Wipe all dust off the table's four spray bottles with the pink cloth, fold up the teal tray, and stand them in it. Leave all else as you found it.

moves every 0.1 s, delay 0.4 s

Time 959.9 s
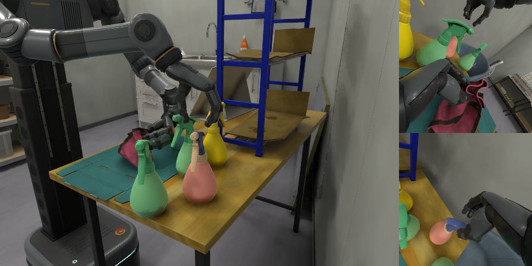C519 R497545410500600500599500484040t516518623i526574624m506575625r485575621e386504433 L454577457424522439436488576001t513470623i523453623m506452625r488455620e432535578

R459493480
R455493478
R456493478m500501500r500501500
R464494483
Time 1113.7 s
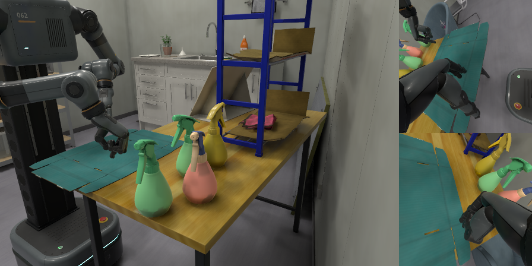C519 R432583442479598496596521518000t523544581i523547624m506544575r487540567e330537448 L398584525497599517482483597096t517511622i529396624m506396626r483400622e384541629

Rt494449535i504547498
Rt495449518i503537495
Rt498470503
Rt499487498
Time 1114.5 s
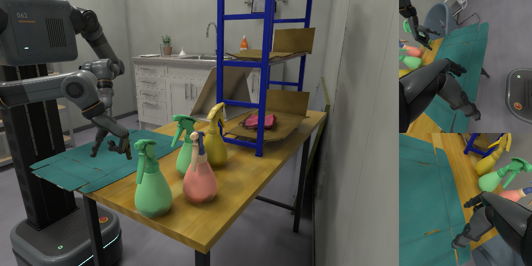C519 R432583442479598496596521518064t517491623i529601625m506544575r487540567e330537448 L398584525497599517482483597096t517513622i529395624m506393625r482393621e384541629

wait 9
R508501501500500502500t500505502i500498501 L497502499502502501500t500492502i500502501m500502500r500503500
R517501503499500505500t500510502i499492501 L494505499504504501500t500486502i499508501m500508500r501509500
R522501504499500506500t500514501i499488500 L494506499505505500500t500483501i499511500m500512500r501513500
R521502504499500505500t500512499i499489499 L494506499505506500500t500488500i499511500m500512500r501512500
R518502503499500504500t500510493i499490493 L493505499505506501500t500490500i499510500m500512500r501513500
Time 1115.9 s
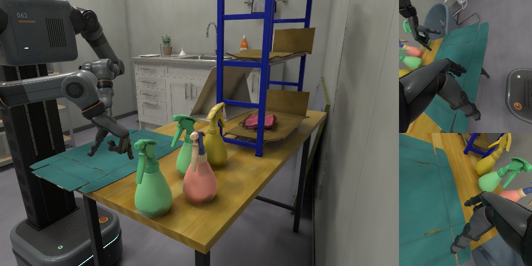C519 R432584442479598496596521518070t517487622i529604624m506544575r487540567e332537449 L398584525497598517482483597096t517513622i529396624m506393625r482393621e385542628

R516502502499499504500t500511486i499488486 L493505499504505501500i499512500m500512500r501513500
R514502502499499504500t500511488i499491490 L494506499503504500500t500497500i500504500m500507500r500505500
R512503502499500503500t500507499i499494499m500500499r500500499 L495507499503504500500t500488499i500502500m500501500r500502500
R512504502499500502500t500500498i500500498m500501500r500501500 L497507500t500499500i500502500m500502500r500502500
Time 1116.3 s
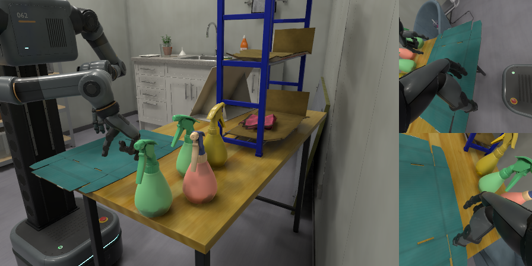C519 R440584443472596495594529518050t517501624i528591625m506544575r487540567e342533450 L395586525498597524489476597074t517496624i528407625m506404625r483406621e387543626

R511504502499500502500t500501500i500498499m500500499r500501500 L498507500501501501500t500497500r500503500
R507506502t501511496i500490495m500500498r500500498 L499508500t501486498i499511499m500508499
R503508501500500501500t500499497i500501497m500500501r500499500 L499508499500501500500t500501500i500502500m500503500
R501510501500500501500t500501499i500499499m500500501 L499508500501501500500i500499500
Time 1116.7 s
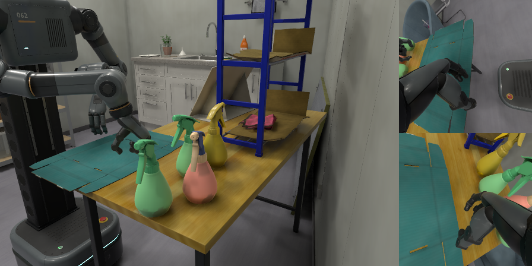C519 R446586444466594494592535518030t517515614i527579615m506544574r487540566e354527454 L393589525499596529496471596054t517486624i527415625m506414625r484416621e389544622

R501510501t500495497i501504498 L499508500
R501510501t500498498 L499509500
R501509502 L499509500
R500510501i500501500 L500508501
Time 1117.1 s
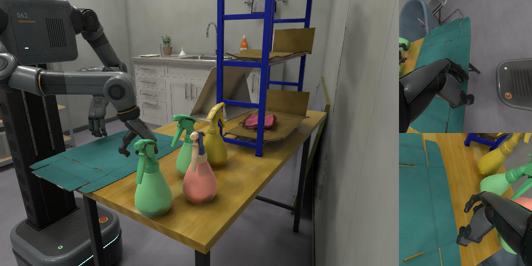C519 R449588445463593493591537518025t518518610i526575610m506544574r487540566e358525457 L392592525499595530498470595044t517481623i526422625m506419624r484418621e389545622

R499510501 L500506500
R498510501 L500506500
R498509501 L500505500
R496506502
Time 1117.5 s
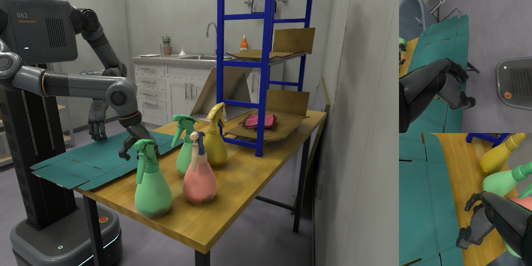C519 R450593445463593493591538518029t517515608i527577609m506544575r487540566e359525459 L392596525499595531498469595052t517487624i527419625m506419625r484418621e388545622

R493503505 L500503501
R489502507
R487501509
R486500509 Lr500499501
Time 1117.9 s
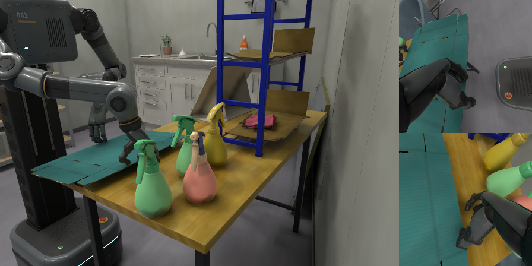C519 R449597446463593493591537518029t517515608i527577609m506544575r487540566e359526460 L392598525499595531498469595051t517487624i527419625m506419624r484419620e388545622

R488500508
R492500505500500501500
hold
hold
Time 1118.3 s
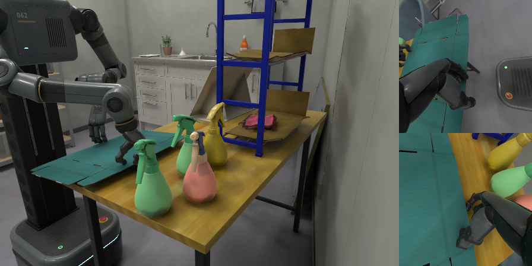C519 R444597449463593493591537518029t517515608i527577609m506544575r487540566e352532458 L392598525500595530498470595051t517487624i527419625m506419624r484419620e388545622

Lr500497501
L501499500
Rm500500501 L504486498500501500500r500496501
L510473494498502501500
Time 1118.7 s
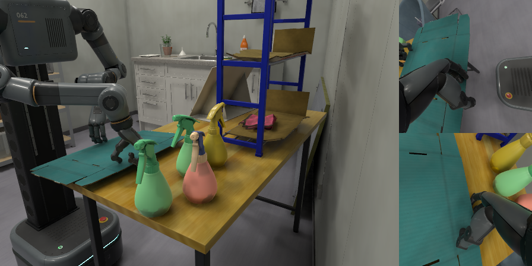C519 R441597451463593493591538518029t517515608i527577609m506544575r487540566e349533457 L392598525500595530498470595051t517487624i527419625m506419624r485421621e388545622

L522477485495504501500r500499500
L534490476492506501500r500501499
L540497472491508501500
L542499472491508501500
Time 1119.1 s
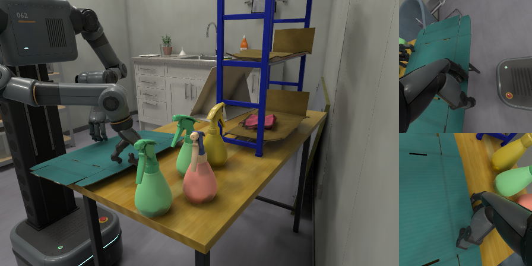C519 R441597451463592493591538518029t517515608i527577609m506544575r487540566e349533457 L394593524500596529499471596052t517487624i527419625m506419625r484417622e390544621

L541500473490507501500
L541500473490507502500
L541500473490508501500
L539502474490507501500e517497479
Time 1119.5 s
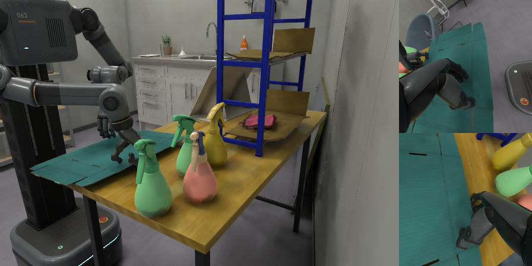C519 R441597451463592493591538518029t517515608i527577609m506544575r487540566e349533457 L408590514501598519509481598052t517487624i527419625m506419625r484418621e398544617

L526509482493505501500
L513515491
L505514497
L501511500499500499500
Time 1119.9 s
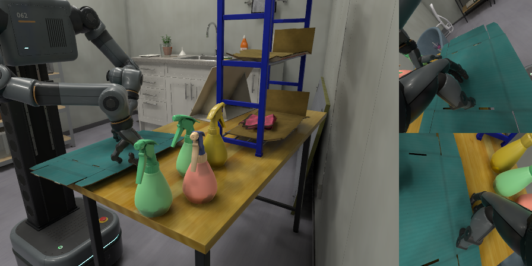C519 R441597451463592493591538518029t517515608i527577609m506544575r487540566e349533457 L425590501500600505521495598052t517487624i527419625m506419625r484418621e408541609

L499509501
L499510501
Ri500499499 L500509502
L500509502
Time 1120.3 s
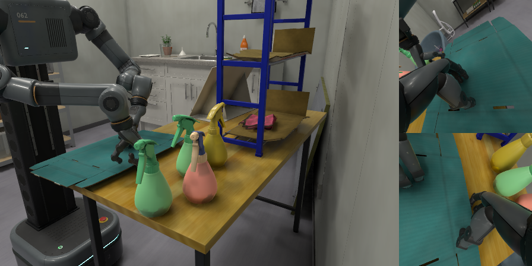C519 R441597451463592493591538518029t517515608i527578609m506544575r487540566e349533457 L431595497500600500524500597052t517487624i527419625m506419624r484418621e410542604

Ri500498499 Lm500498501
Ri500497499
Lt499500500
Li500499500m500497501
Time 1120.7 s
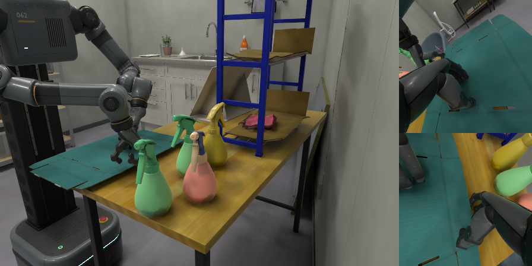C519 R441597451462592493591538518030t517515608i527579610m506544575r487540566e350533457 L431596497500600499524501597051t517488624i527420625m506420624r484418621e410542604

Ri500497498
Ri500496498 L500511503t499499500
R501499500 L500514503
L499515502i500498500
L500516503m500497501
Ri500496498 L500517503i500498501m500496501
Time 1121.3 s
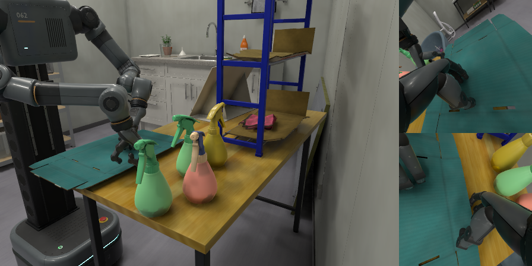C519 R441597451462592492591539518030t517515608i527579609m506544575r487540566e350533457 L431597497500600499524501597051t517488624i527420624m506420624r484418621e410542604

hold
Ri500495498 Li500497501m500495501
hold
Lt499497500m500496501
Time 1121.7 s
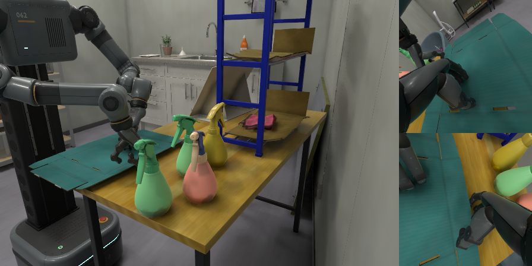C519 R441597451462592492591539517030t517515608i527579609m506544575r487540566e350533458 L431597497501600499524501597052t517488623i527420624m506420624r484418621e410542603

hold
R501498500 Li500495500
R498493500 Lt499496501i500495501
R495488501500501499500
R492486503i500495499
R490486505501501500500 Li500495500
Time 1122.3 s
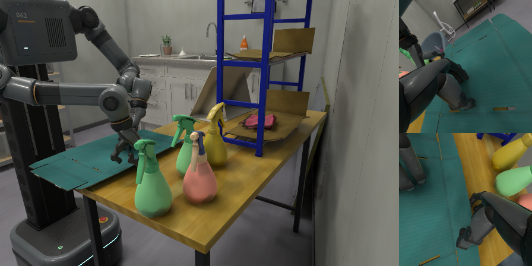C519 R441597451462592492591538517029t517515608i527578609m506544575r487540566e350533458 L431597497500600498524501597053t517489623i527421625m506419624r484418621e410542603

R489488507
R487491508 Li501494500m500498501
R486494510 Lt499497500
R485497510i499494498
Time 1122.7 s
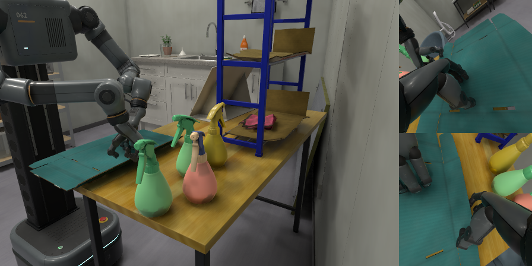C519 R437591453463593493591538516030t517515608i527579609m506544575r487540566e345535455 L431597497500600499524501597052t517488624i527420625m506418625r484418621e410542603

R486501510i499493498 Lm500499501
R487505510
R488507509 Lt499496499
R489509507
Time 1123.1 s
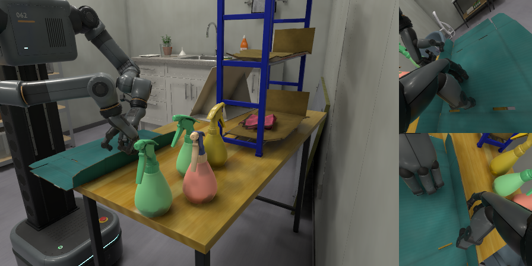C519 R431588456463593493592537515030t517515608i527579609m506544575r487540566e338538454 L431597497501600499524501597052t517488624i527420625m506418625r484418621e410542603

R491510505 Li501494500
R494509503i500498499 Li501493500m500500501
R497507501i500499500
hold
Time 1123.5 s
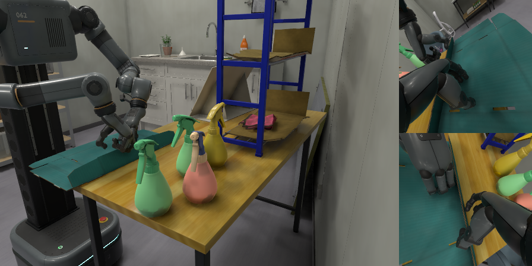C519 R427589460464593493592537516028t517515608i527575608m506544575r487540566e333541455 L431597497501600498524501597053t517488623i527420625m506418625r484418621e410542603

Ri500500501 L501518503
Ri500501502 Lt499495501
Ri500502502 Li500496501m500501501
Ri500502502 Li500497501
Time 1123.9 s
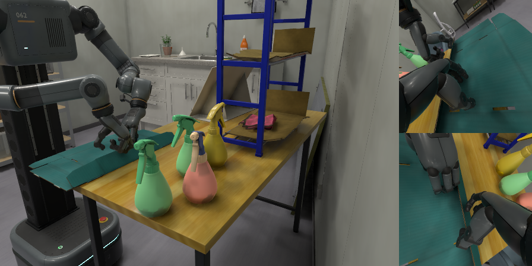C519 R425590461464593493592537516027t517515608i527574607m506544575r487540566e332542455 L431597497501600498524502597054t517488623i527418625m506418625r484418621e410542603

Ri500503502 Lt500496500i500498500
Lt500493500i500502500m500501500
R502505497i500504502 Lt501489499i500505499m500503499
R516502488 Lt501486499i500507500
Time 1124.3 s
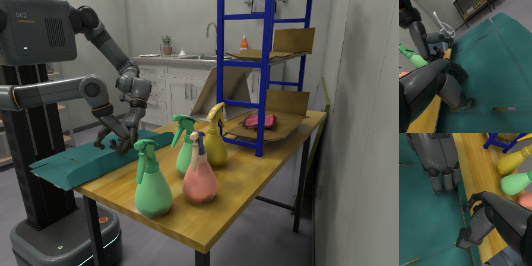C519 R425590461464593493592537516028t517515608i527575608m506544575r487540566e332542455 L431597496501600498524501597054t517488624i527417625m506419625r484418621e410542603

R531497477i500504502
R533490471i500503501 L501518503501500501500t501488499m500502500
R526484470i500501500 Lt501490499i500506500
R513483473501498496500i500499499 Lt500491500i500505500m500500501
R504484476503497490500i500498499 Lt500493500m500499500
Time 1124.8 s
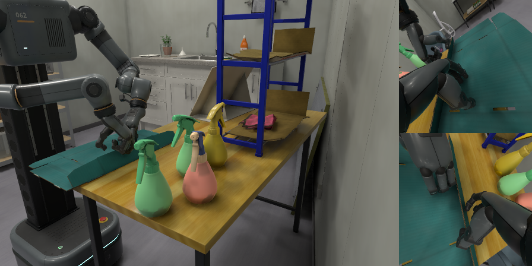C519 R431589457463593493591538516030t517515608i527578610m506544575r487540566e338539455 L431597497501600499524501597053t517488624i527416625m506421624r484418621e410542603

R496490475507494482500 Lt500494500i500504500m500498500
R493496474510492475500 Lt500495500i500503500
R490501473511491472500 Lt500496500
R490503475511491471500 Li500502500
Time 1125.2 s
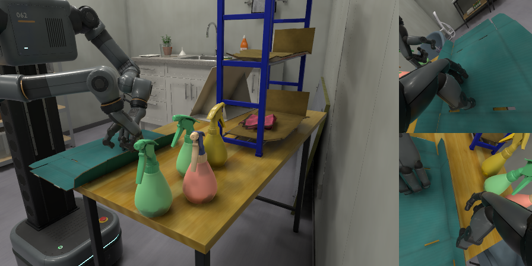C519 R437582447467594494592534518030t517515608i527579610m506544575r487540566e344533452 L431597497500600499524501597053t517488623i527416625m506422624r484418621e410542603

R491504476511492472500 Lt500495500i500502500
R492506476510492472500 Lt500494500i500503500
R492509477510492473500 Lt500493500
R492513479509492476500
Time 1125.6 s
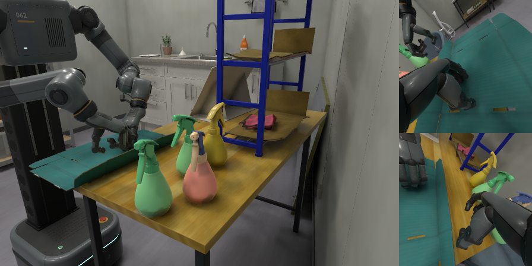C519 R434580436508599508594489534029t517515608i527578609m506544575r487540566e324539448 L431597496500600499524501597054t517489623i527417624m506421624r484418621e410542603

R495518485507494482500
R498523491505497488500
R499531497
R498533501500499499500
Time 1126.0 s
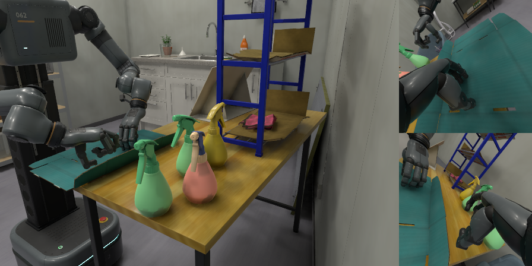C519 R431582427544587525577450540029t517515608i527578609m506544575r487540566e319541449 L431597496500600499524501597054t517489623i527417624m506421624r484418621e410542603

R488520504
R479502506
R476491511
R479486517
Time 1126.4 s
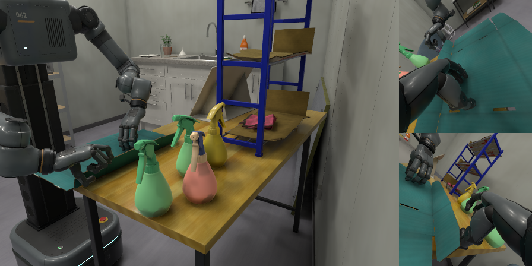C519 R430593426552580530569440540029t517515608i527578609m506544575r487540566e325541451 L431597496500600499524501597054t517489623i527417624m506421624r484418621e410542603

R485485524
R490486528
R495488531 L501518505
R501490533501500500500
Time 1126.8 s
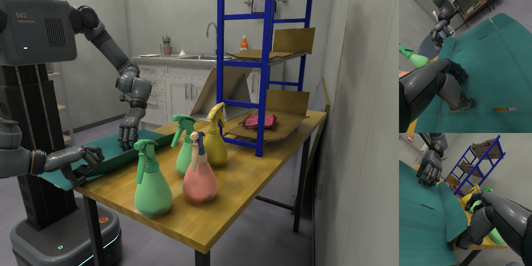C519 R420590431552580529569440540029t517515608i527578609m506544575r487540566e311546455 L431597496500600499524501597054t517489623i527417624m506421624r484418621e410542603

R508492533
R513495533
R519499531 L501519504
R524503527
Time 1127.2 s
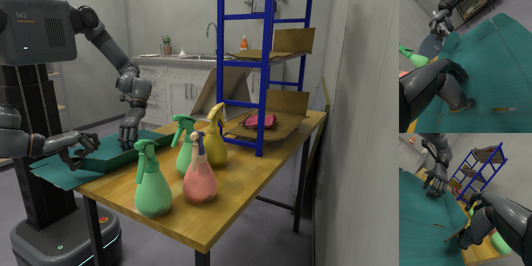C519 R416584444552580529569440540029t517515608i527578609m506544575r487540566e300549461 L431597496500600499524501597054t517489623i527417624m506421624r484418621e410542603

R528506523
R529508517
R529510512
R528512507
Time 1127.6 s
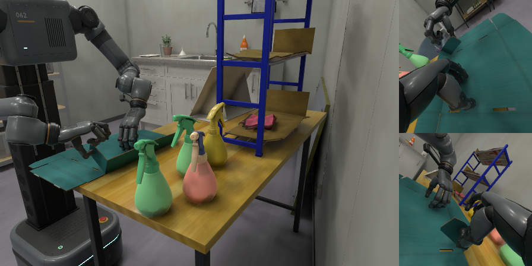C519 R423582458552580530569440540029t517515608i527578609m506544575r487540566e302551466 L431597496501600499524501597054t517489623i527417624m506421624r484418621e410542603

R526512503
R523512500t500501500
R519511497
R515509496
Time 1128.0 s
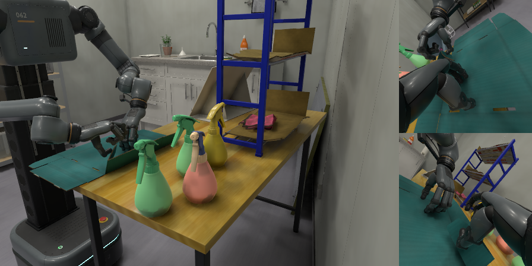C519 R433585464552580530569440540029t517515608i527578609m506544575r487540566e309552467 L431597496500600499524501597054t517489623i527417624m506421624r484418621e410542603

R509506496
R505504498
Rt499499501
hold
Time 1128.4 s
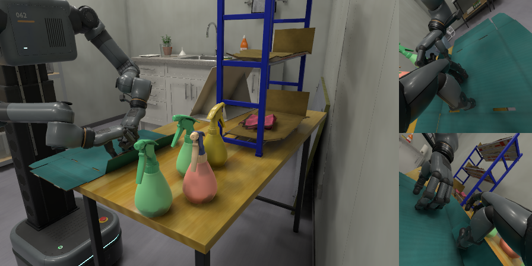C519 R441589464552580530569440540028t518516608i527578609m506544575r487540566e318551467 L431597496500600499524501597054t517489623i527417624m506421624r484418621e410542603

hold
hold
R484493495t500499500
R465483489t500498500
